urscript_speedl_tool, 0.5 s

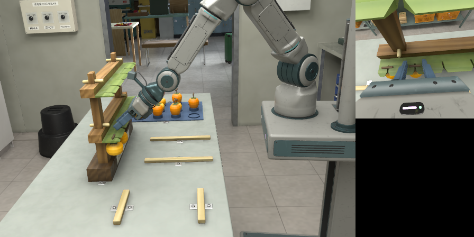R -214 424 1076, -77 64 3, 3 0 100, 39. Base. Camera 581, -2 36 93, 100 5 0

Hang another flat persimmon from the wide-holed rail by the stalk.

speedl(in_tool([-0.003, 0.164, -0.064, -0.01, -0.41, -0.31]), a=5)
rq_move(164)
set_base([0.000, 0.000, 0.000])
